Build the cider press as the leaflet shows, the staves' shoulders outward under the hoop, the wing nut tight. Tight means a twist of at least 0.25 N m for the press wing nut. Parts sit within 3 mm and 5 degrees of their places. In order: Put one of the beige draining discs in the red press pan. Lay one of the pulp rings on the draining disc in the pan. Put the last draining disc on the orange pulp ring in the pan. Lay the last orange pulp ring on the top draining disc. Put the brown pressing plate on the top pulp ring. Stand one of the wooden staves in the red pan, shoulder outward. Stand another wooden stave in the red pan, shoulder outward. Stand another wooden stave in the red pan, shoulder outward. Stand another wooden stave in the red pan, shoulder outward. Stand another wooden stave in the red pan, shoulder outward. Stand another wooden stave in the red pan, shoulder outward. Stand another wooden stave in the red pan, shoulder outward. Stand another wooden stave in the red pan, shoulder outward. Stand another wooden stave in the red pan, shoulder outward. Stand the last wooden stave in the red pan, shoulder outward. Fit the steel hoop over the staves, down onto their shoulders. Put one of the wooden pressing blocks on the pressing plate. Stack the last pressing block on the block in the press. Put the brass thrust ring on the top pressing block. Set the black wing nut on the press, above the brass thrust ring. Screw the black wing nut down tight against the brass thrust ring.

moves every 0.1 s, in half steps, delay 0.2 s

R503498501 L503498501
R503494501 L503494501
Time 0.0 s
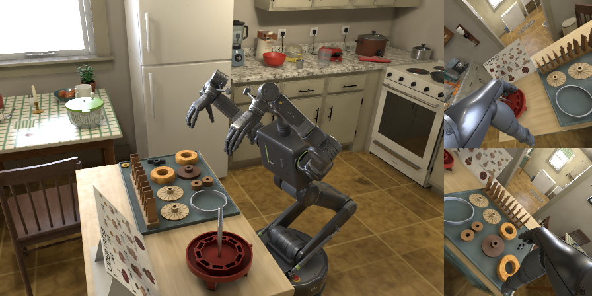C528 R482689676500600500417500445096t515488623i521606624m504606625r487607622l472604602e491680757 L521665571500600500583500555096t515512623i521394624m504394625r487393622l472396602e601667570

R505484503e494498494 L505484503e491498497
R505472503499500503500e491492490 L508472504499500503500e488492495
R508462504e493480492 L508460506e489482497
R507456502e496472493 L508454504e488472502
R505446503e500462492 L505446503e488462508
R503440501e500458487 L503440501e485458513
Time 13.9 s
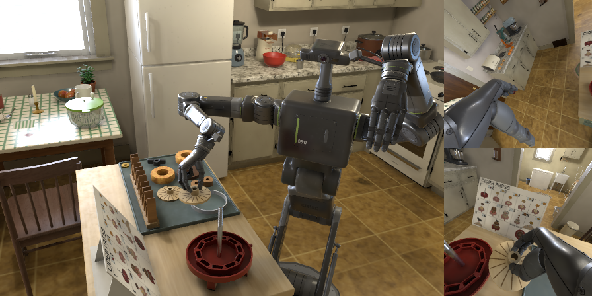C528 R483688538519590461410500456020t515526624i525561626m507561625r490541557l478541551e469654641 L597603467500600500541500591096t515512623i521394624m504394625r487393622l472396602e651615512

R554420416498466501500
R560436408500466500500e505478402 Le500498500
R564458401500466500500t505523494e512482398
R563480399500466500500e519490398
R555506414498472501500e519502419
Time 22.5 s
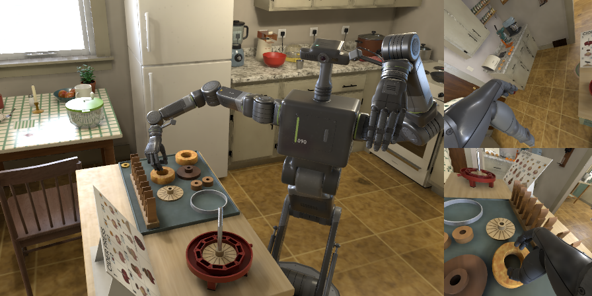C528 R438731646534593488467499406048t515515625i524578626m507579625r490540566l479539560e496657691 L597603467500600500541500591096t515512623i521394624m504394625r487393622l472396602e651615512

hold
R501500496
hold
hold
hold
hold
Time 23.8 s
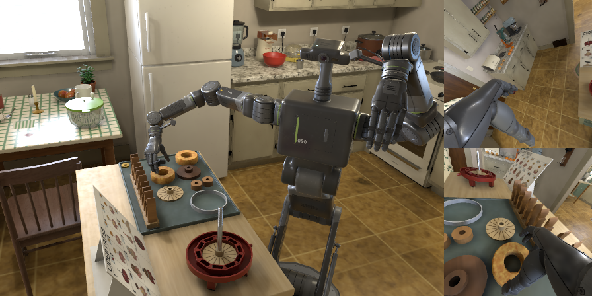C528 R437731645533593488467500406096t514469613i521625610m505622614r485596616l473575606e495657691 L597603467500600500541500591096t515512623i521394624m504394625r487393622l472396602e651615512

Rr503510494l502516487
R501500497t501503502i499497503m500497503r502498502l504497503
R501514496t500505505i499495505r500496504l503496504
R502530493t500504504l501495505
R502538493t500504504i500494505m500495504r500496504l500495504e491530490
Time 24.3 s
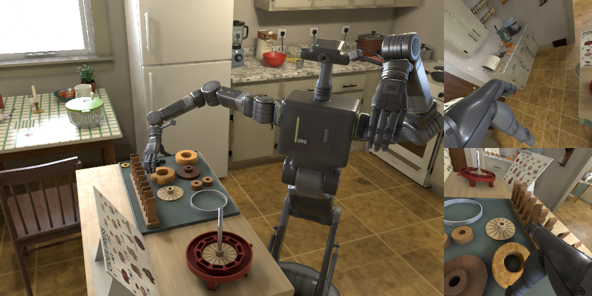C528 R437732645533593488467500406096t515466609i521628609m504626612r488627608l471618592e495658691 L597603467500600500541500591096t515512623i521394624m504394625r487393622l472396602e651615512

R501540496t500503503i500493505m500495504r500495504l500495504e498538492
R501536497t500503502i500493505m500495504r500495504l500495504e496540493
R502530499t500503502i500494504m500495504r500494504l500494504e496530493
Rt500503502i500495504m500495504r500495504l500492505e499516496
R502504499502500499500t500503502i500495503m500495503r500495503
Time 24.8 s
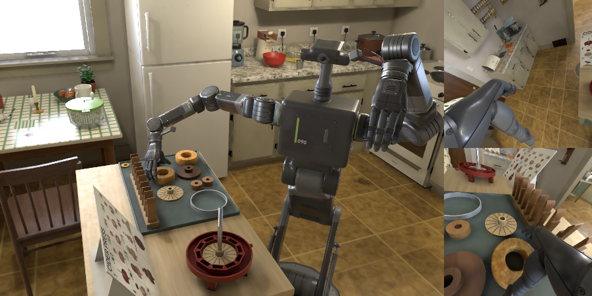C528 R437741644534593488467500406096t515471613i521619616m504620617r487621613l472609599e494665689 L597603467500600500541500591096t515512623i521394624m504394625r487393622l472396602e651615512

Rt500504502i500494503m500494503r500495503l500495503
Rt500505502i500494503m500494503r500495503l500495503
Rt500505503m500495503r500496503l500495502
Rt500504503i500497502m500496503r500496503
Rt500504502i500497502m500495502r500495503
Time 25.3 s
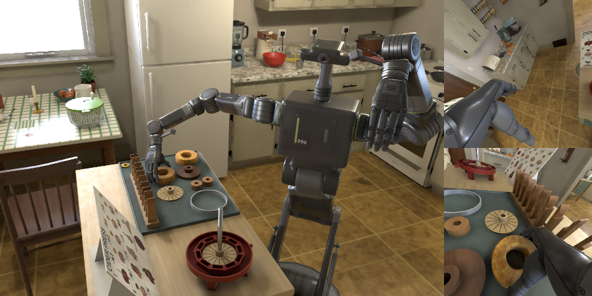C528 R437743644534593489467501406096t515478617i521610621m504611623r488612619l473595607e494666688 L597603467500600500541500591096t515512623i521394624m504394625r487393622l472396602e651615512

Rt500503502i500501500m500495502r500494502l500495502
Rt500506503m500495501r500494501l500489502
Rt500501500m500496500r500495500
Rt500506502i500495502m500499500l499512495
Rt498515504i500490504m500497501l500515495
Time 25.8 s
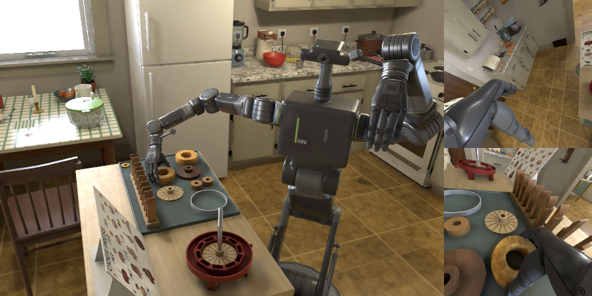C528 R437743644534593488467500406096t516481620i521611622m504606625r488604621l472587609e494666688 L597603467500600500541500591096t515512623i521394624m504394625r487393622l472396602e651615512

Rt498524505i500487504m500495501
Rt499524505i500487504m500493501
Rt499521504i499486504m500492501r500495501l500499500
R505488494t498518503i499484504m500490501r500493502
R509466487498498501500
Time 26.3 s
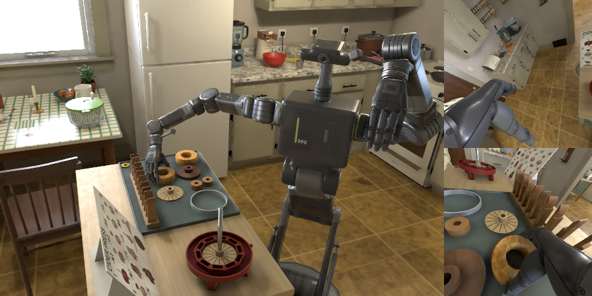C528 R437742644534593489467501406096t516486622i521611622m504607625r487605621l472601604e494666688 L597603467500600500541500591096t515512623i521394624m504394625r487393622l472396602e651615512

R519448465498496501500l499503499
R532442434498492501500
R545442409500490500500
R550442399500490500500
R552444396500490500500t497518503r501495501l500503498
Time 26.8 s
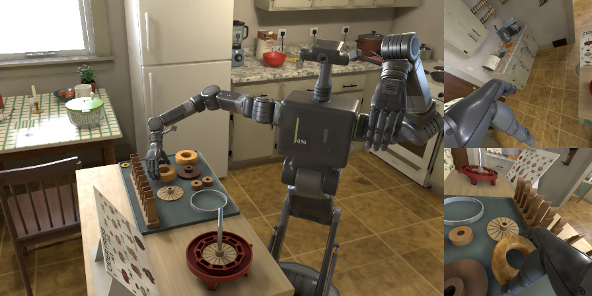C528 R441734636534593489470500405096t516486622i520610622m504607625r487604621l472601604e496661691 L597603468500600500541500591096t515512623i521394624m504394625r487393622l472396602e651615512

R550448397500490500500
R551448394500488500500
R552446396500488500500t496518503l500502499
R552446398498490501500
R552446398497490499500
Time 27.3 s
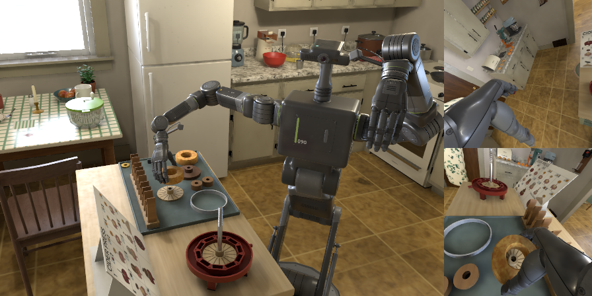C528 R453722611535593493479501402096t515486622i520610622m504608625r487604621l472604602e492656688 L597603467500600500541500591096t515512623i521394624m504394625r487393622l472396602e651615512

R550446399499490498500
R550446397500488500500
R550448399500490500500t498517503i500485505m501489502l500499501
R552446396498490501500
R552446398498490501500
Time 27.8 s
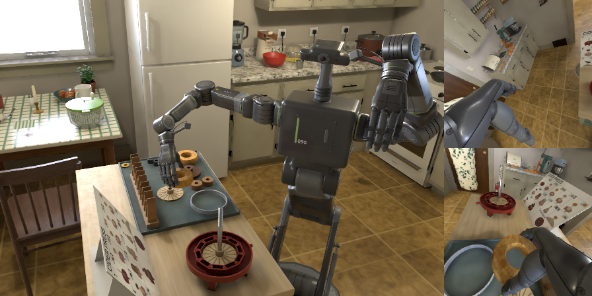C528 R466708584536593497489501401096t514486622i521610622m504608625r487605621l472605602e484653678 L597603467500600500541500591096t515512623i521394624m504394625r487393622l472396602e651615512

R552446398498488501500l500499501
R553448400500488500500
R553446400500490500500
R552444398500490500500
R552446398498490501500t498516503i499483505r501494501l500501499
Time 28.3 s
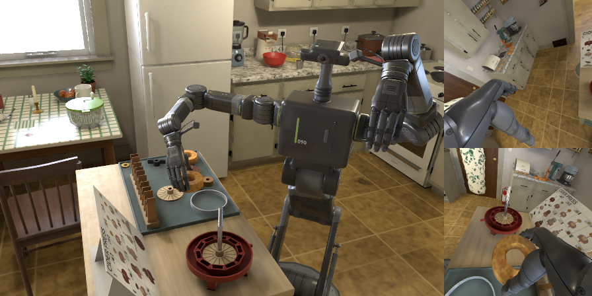C528 R476698562536593499497500400096t514485622i521611622m504608625r487605621l472603603e474653660 L597603467500600500541500591096t515512623i521394624m504394625r487393622l472396602e651615512

R550448399498490501500e478484396 Le500502500
R553446400498490501500e486478393
R553444400500490500500m500489501l500503498
R553446402500488500500
R553446402498488501500
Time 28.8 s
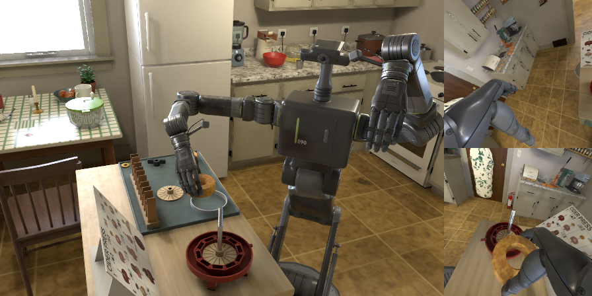C528 R488685537536593502506500400096t514485622i521611622m504608625r487604621l472604602e468650634 L597603467500600500541500591096t515512623i521394624m504394625r487393622l472396602e651615512

R553446400498490501500
R553454400498490501500
R553464400500490500500t499515503r501493502e533474389
R544490419500492500500
R528518449498496501500
